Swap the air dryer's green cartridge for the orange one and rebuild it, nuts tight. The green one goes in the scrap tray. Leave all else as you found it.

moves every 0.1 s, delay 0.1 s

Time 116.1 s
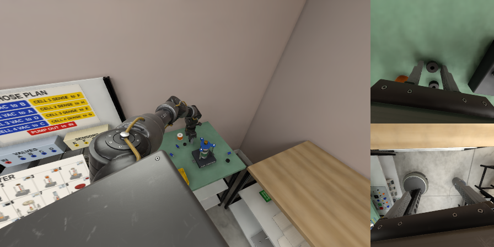C541 R643582182500600500555500417110e604499134 L511691417500600500535500406042e486585374 E556541

L504450493500491500500
L507443487500488500500e473458512
L511442480500486500500
L515444473500485500500
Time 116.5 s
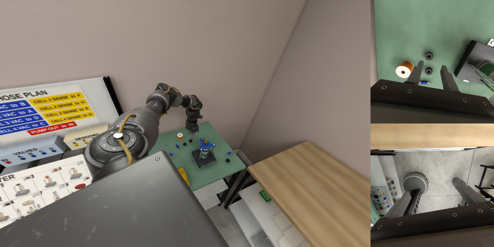C541 R643581182500600500555500417110e604499134 L514671414500600500546500411042e476571379 E556541

L519448468499485500500
L522453463499485501500
L525458459499485501500e502478500
Re500499500 L526464455499485500500e510473500
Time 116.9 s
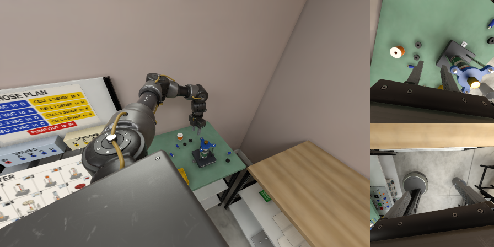C541 R643581182500600500555500417110e604499134 L521651401500600501563500423042e469560380 E556541

L527469452499485500500e515473499
L526479453499487501500e520477499
L522490460499490501500e522487498
L515505474e517497499
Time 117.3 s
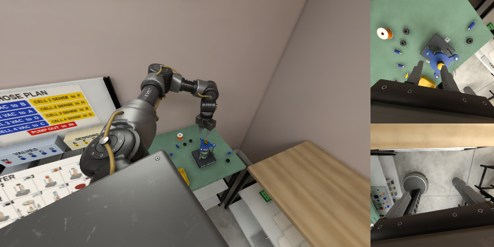C541 R643581182500600500555500417110e604498135 L531641384500600501576500435042e474550380 E556541

L507514487e511506499
L502514496e505506500
hold
hold
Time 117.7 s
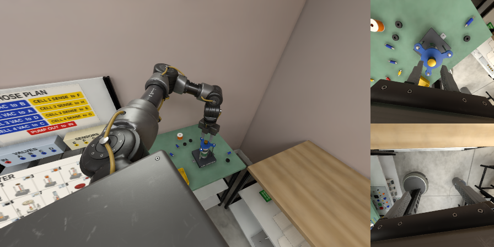C541 R643581182500600500555500417110e603498134 L534644379499600500578500438042e479551380 E556541

hold
hold
hold
L500511500
